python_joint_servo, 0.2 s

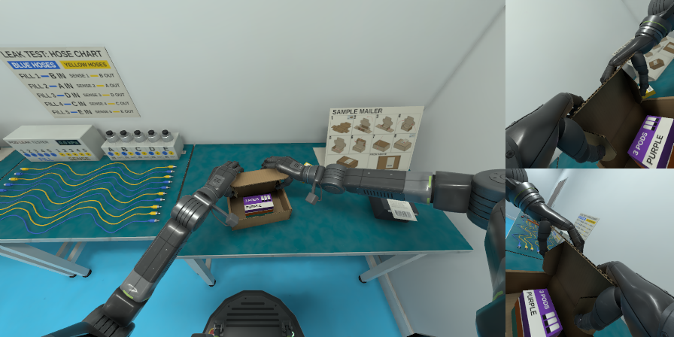R joints 77 46 -110 96 57 9 23, 504 -68 155, 25 50 -83, 51 66 55, 68, tips 15 5 125, 21 88 125, 4 89 125, -13 89 121, -27 89 109. L joints 8 18 -28 119 4 -44 16, 476 58 168, 53 -23 -81, -74 35 -58, 68, tips 16 -6 124, 21 -88 126, 4 -89 126, -13 -89 122, -28 -90 109. Torso joints 337. Base. Head 0 47. Camera 78 -1 677, 67 0 -74, 0 -100 0
right.servo_j([1.347, 0.808, -1.914, 1.673, 0.992, 0.156, 0.409])
right.gripper.move(0.068)
right.move_thumb(0.015, 0.005, 0.125)
right.move_index(0.021, 0.088, 0.125)
right.move_middle(0.004, 0.089, 0.125)
right.move_ring(-0.013, 0.089, 0.121)
right.move_little(-0.027, 0.089, 0.109)
left.servo_j([0.137, 0.321, -0.492, 2.068, 0.073, -0.760, 0.273])
left.gripper.move(0.068)
left.move_thumb(0.016, -0.006, 0.124)
left.move_index(0.021, -0.088, 0.126)
left.move_middle(0.004, -0.089, 0.126)
left.move_ring(-0.013, -0.089, 0.122)
left.move_little(-0.028, -0.090, 0.109)
torso.move(0.337)
base.move(0.000, 0.000, 0.000)
head.move(-0.001, 0.820)

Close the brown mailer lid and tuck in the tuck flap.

right.servo_j([1.040, 0.842, -1.513, 1.739, 0.979, -0.057, 0.222])
right.gripper.move(0.066)
right.move_thumb(0.014, 0.007, 0.124)
right.move_index(0.021, 0.087, 0.126)
right.move_middle(0.004, 0.088, 0.125)
right.move_ring(-0.013, 0.088, 0.121)
right.move_little(-0.027, 0.090, 0.109)
left.servo_j([0.134, 0.348, -0.500, 2.059, 0.111, -0.723, 0.268])
left.gripper.move(0.066)
left.move_thumb(0.018, -0.007, 0.125)
left.move_index(0.021, -0.089, 0.125)
left.move_little(-0.028, -0.091, 0.109)
